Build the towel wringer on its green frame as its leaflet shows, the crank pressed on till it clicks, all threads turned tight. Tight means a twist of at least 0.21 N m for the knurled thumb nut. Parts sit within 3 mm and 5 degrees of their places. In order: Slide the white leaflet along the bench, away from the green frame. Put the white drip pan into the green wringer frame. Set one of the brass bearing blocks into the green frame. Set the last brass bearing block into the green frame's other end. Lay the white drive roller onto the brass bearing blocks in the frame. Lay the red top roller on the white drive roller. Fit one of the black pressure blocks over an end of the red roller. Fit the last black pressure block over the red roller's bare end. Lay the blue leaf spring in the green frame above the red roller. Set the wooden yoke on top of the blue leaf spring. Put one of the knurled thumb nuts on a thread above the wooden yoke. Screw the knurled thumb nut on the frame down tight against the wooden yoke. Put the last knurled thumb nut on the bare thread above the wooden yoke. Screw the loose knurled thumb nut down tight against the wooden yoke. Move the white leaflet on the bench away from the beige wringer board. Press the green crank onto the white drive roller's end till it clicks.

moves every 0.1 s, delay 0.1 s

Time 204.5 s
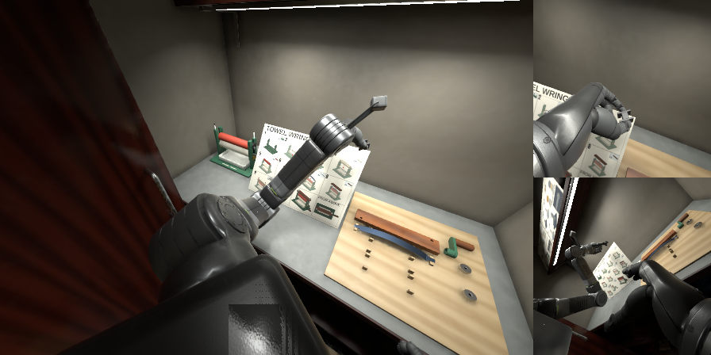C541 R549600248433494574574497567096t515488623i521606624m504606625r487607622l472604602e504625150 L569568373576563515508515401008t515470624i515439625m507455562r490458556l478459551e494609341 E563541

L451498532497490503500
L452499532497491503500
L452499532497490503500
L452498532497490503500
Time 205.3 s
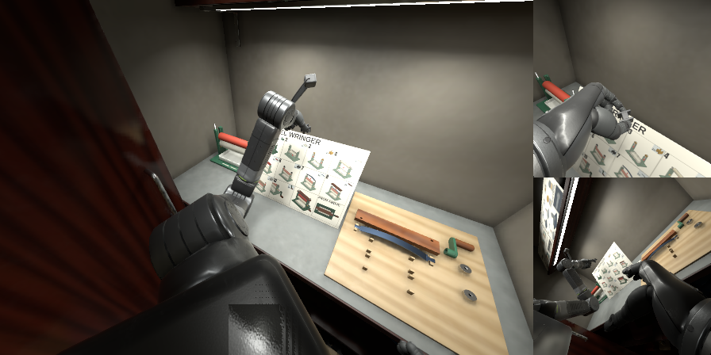C541 R549601248433494574574497567096t515488623i521606624m504606625r487607622l472604602e504625150 L530568399566570528533506406008t515470624i515439625m507455562r490458556l478459551e476606344 E563541

L452499532497490503500
L452498531497490503500
L452497531497490503500
L452498532497490503500
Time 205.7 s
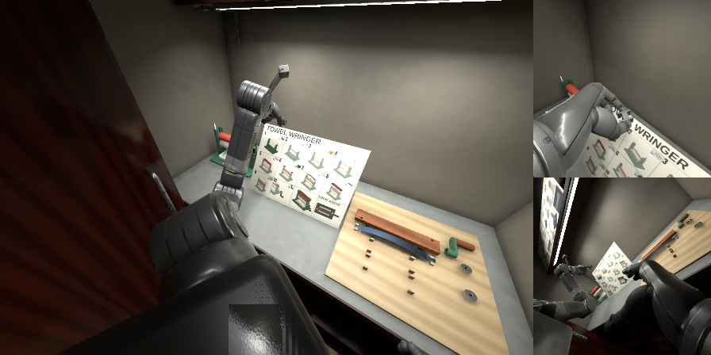C541 R549600248433494574574497567096t515488623i521606624m504606625r487607622l472604602e504625150 L510567412559574533545504411008t515470624i515439625m507455562r490458556l478459551e469603346 E563541

L453499532497490503500
L453499532497490503500
L452499532497490503500e484484506
L452500532497490503500e484484506
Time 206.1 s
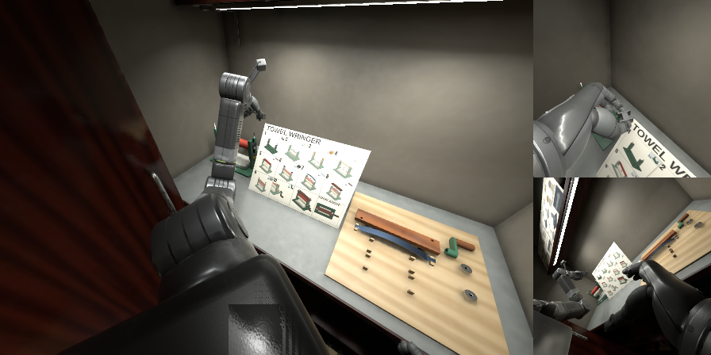C541 R549600248433494574574497567096t515488623i521606624m504606625r487607622l472604602e504625150 L490568426552577536556501417008t515470624i515439625m507455562r490458556l478459551e464598349 E563541

L453501532497490503500e486484506
L454505533498490502500e489486506
L454507534498489502500e491486505
L456511533498489502500e496488505
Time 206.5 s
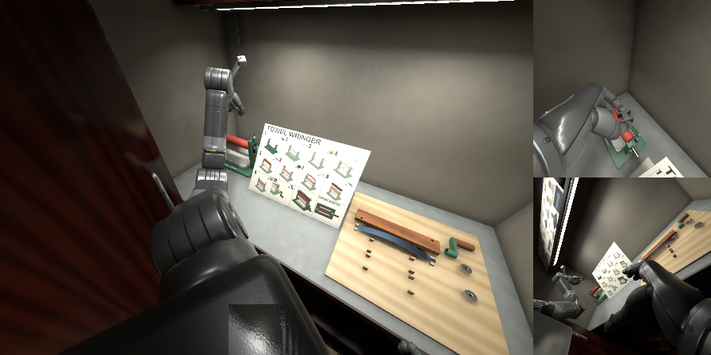C541 R549600248433494574574497567096t515488623i521606624m504606625r487607622l472604602e505625150 L471570439545580539566500425008t515470624i515439625m507455562r490458556l478459551e459592351 E563541

L456514533499489502500
L459519534500489502500
L460523533500489501500
L462525533500489501500
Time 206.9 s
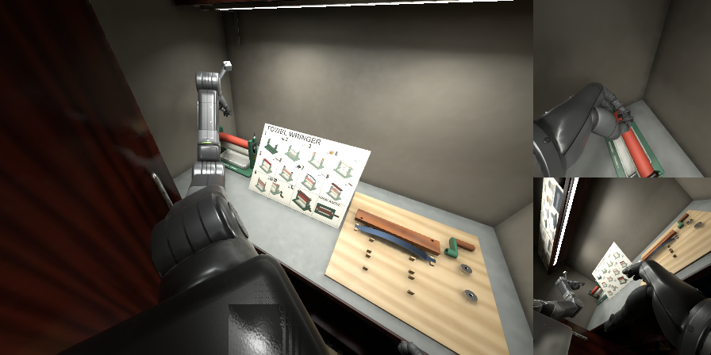C541 R549600248433494574574497567096t515488623i521606624m504606625r487607622l472604602e505625150 L453577453538582543576499435008t515470624i515439625m507455562r490458556l478459551e458586353 E563541

L464526532500489501500
L471521527501491501500
L478517520501493501500
L489517510
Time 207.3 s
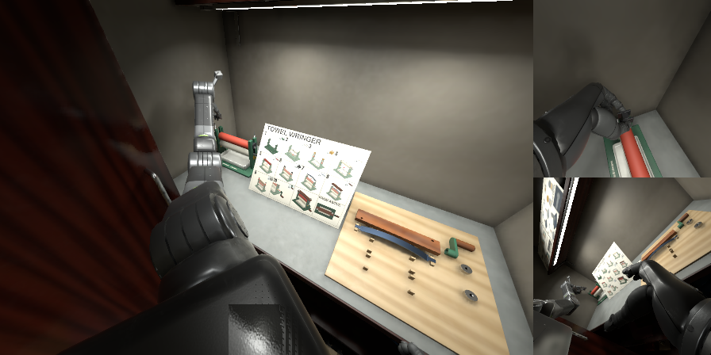C541 R550600248433494574574497567096t515488623i521606624m504606625r487607622l472604602e505625150 L440587464532582547583499444008t515470624i515439625m507455562r490458556l478459551e456579355 E563541

L497518503
L502514500
hold
hold
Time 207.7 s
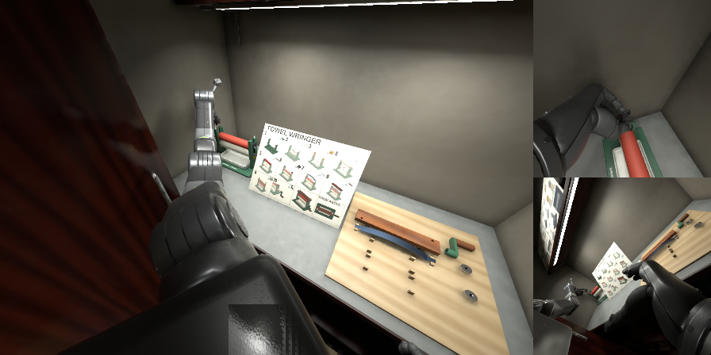C541 R550600248433494574574497567096t515488623i521606624m504606625r487607622l472604602e505625150 L439592465531582548584500445008t515470624i515439625m507455562r490458556l478459551e457581355 E563541

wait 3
L503498498
hold
L503498498
hold
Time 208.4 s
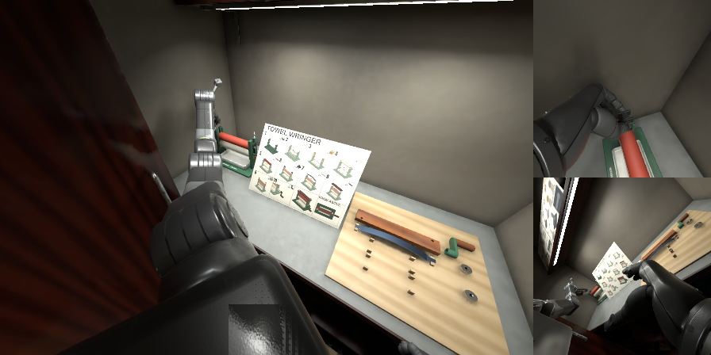C541 R550600248433494574574497567096t515488623i521606624m504606625r487607622l472604602e505625150 L439592465531582548584500445008t515470624i515439625m507455562r490458556l478459551e457582355 E563541

hold
hold
L501506499
L501511499
L502510499
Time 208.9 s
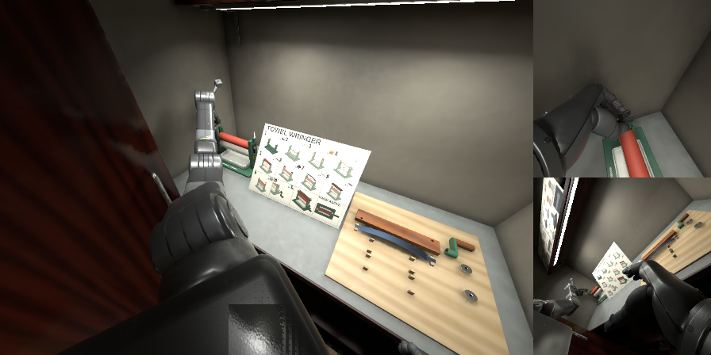C541 R550600248433494574574497567096t515488623i521606624m504606625r487607622l472604602e505625150 L439594465531582548584500445008t515470624i515439625m507455562r490458556l478459551e457583354 E563541

hold
hold
hold
L501500499500499500500
L501503499
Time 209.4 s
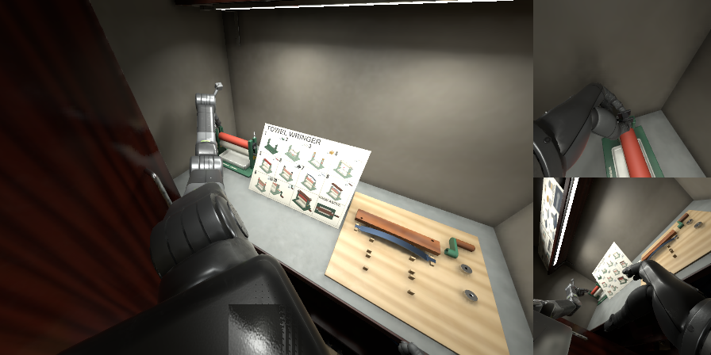C541 R550600248433494574574497567096t515488623i521606624m504606625r487607622l472604602e505625150 L439596465531582548584500446008t515470624i515439625m507455562r490458556l478459551e457584354 E563541

L501505499
L501505499
L501505499
L501505499499500499500
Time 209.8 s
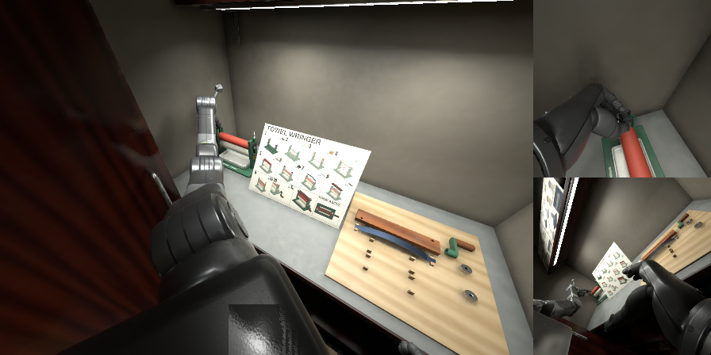C541 R550600248433494574574497567096t515488623i521606624m504606625r487607622l472604602e505625150 L439598465531582548584500446008t515470624i515439625m507455562r490458556l478459551e457585354 E563541

L501505499
L501504499
L502505499
L502507499
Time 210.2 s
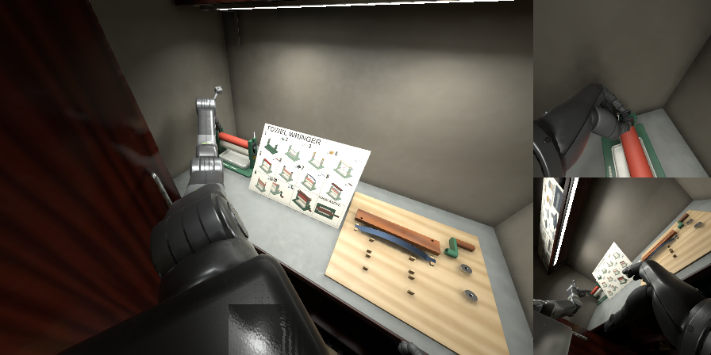C541 R549600248433494574574497567096t515488623i521606624m504606625r487607622l472604602e505625150 L439600465532582547584499446008t516470624i515439625m507455562r490458556l478459551e457585354 E563541

L502505499
L501504499
L501504499
L501505499
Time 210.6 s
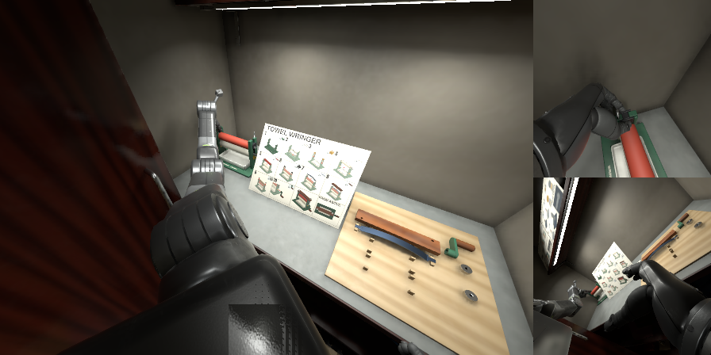C541 R549600248433494574574497567096t515488623i521606624m504606625r487607622l472604602e505625150 L439603465532582547584499446008t516470624i515439625m507455562r490458556l478459551e458586353 E563541

L502505499
L502504499
hold
hold
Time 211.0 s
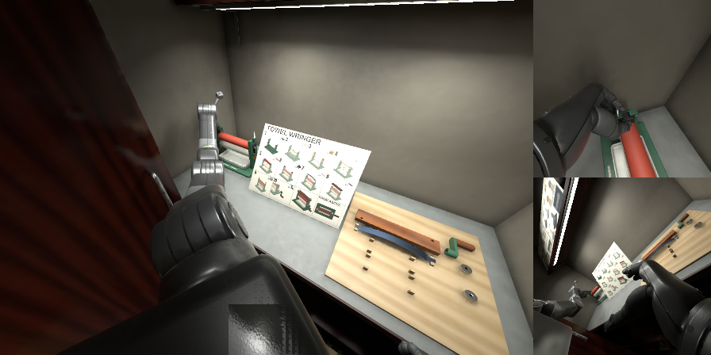C541 R549600248433494574574497567096t515488623i521606624m504606625r487607622l472604602e505625150 L439604465532582548584499446008t516469624i515439625m507455562r490458556l478459551e458587353 E563541

Lt501490497i502510497
Lt499500500i500501500
Lt500501500i500499500
Lt500502500i500499500
Lt500503500i500499499
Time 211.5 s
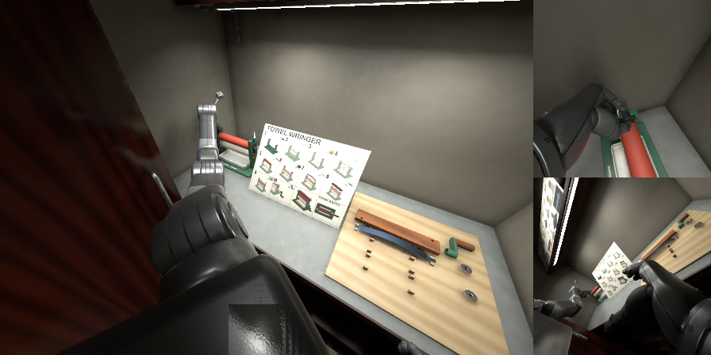C541 R549600248433494574574497567096t515488623i521606624m504606625r487607622l472604602e505625150 L439604465532582548584499446010t516470624i515437626m507455562r490458556l478459551e458587353 E563541

Lt499503500i500498499
Lt498507500i499494499m500501504r500500503l500500502
Lt498508500m499501506r500501504l500501503
Lt498508500i500496500r500503504l501502506
